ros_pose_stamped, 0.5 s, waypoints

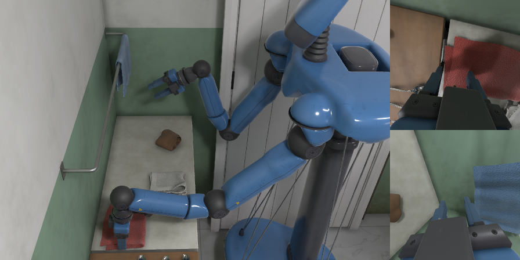R 574 -285 1070, 88 -1 -47, 47 0 88, 44. L 671 263 811, 8 -7 -99, -1 -100 7, 60. Base. Camera 475 1187 2014, -4 -79 -62, -100 4 2
right_pose: {position: {x: 0.5738, y: -0.2849, z: 1.0697}, orientation: {x: 0.608, y: 0.605, z: 0.362, w: 0.366}}
right_gripper: {position: 0.0436}
left_pose: {position: {x: 0.6710, y: 0.2633, z: 0.8109}, orientation: {x: 0.999, y: -0.002, z: 0.038, w: 0.033}}
left_gripper: {position: 0.0596}
base: {forward: 0.0000, left: 0.0000, turn_left: 0.000}

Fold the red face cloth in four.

right_pose: {position: {x: 0.5740, y: -0.2850, z: 1.0694}, orientation: {x: 0.608, y: 0.605, z: 0.362, w: 0.366}}
left_pose: {position: {x: 0.6710, y: 0.2611, z: 0.7943}, orientation: {x: 0.998, y: -0.001, z: 0.017, w: 0.060}}
left_gripper: {position: 0.0546}
base: {forward: -0.0001, left: 0.0000, turn_left: 0.000}
